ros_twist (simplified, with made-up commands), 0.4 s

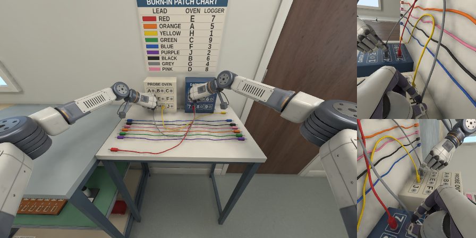R 752 -89 103, 70 6 -71, -9 100 0, 0, tips 18 38 125, 16 56 126, 6 44 72, -10 41 64, -22 39 58. L 757 147 53, 70 -8 -71, 12 99 0, 0, tips 19 -38 125, 17 -56 125, 6 -44 65, -10 -42 58, -22 -41 53. Base. Head 0 34. Camera 138 0 399, 83 0 -56, 0 -100 0

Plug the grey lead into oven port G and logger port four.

right_twist: {linear: {x: 0.000, y: 0.000, z: 0.000}, angular: {x: 0.00, y: 0.00, z: 0.00}}
right_gripper: {position: 0.005}
right_thumb: {thumb_x: 0.000, thumb_y: -0.019, thumb_z: 0.002}
right_index: {index_x: -0.002, index_y: 0.020, index_z: 0.002}
right_middle: {middle_x: 0.000, middle_y: 0.000, middle_z: 0.003}
right_ring: {ring_x: 0.000, ring_y: 0.000, ring_z: 0.003}
right_little: {little_x: 0.000, little_y: 0.000, little_z: 0.003}
left_twist: {linear: {x: 0.000, y: 0.000, z: 0.000}, angular: {x: 0.00, y: 0.00, z: 0.00}}
left_gripper: {position: 0.004}
left_thumb: {thumb_x: -0.002, thumb_y: 0.028, thumb_z: 0.003}
left_index: {index_x: -0.005, index_y: -0.026, index_z: 0.004}
left_middle: {middle_x: 0.000, middle_y: 0.005, middle_z: 0.013}
left_ring: {ring_x: 0.001, ring_y: 0.000, ring_z: 0.013}
left_little: {little_x: 0.002, little_y: 0.003, little_z: 0.005}
cmd_vel: {linear: {x: 0.000, y: 0.000}, angular: {z: 0.000}}
head: {pan: 0.00, tilt: 0.00}
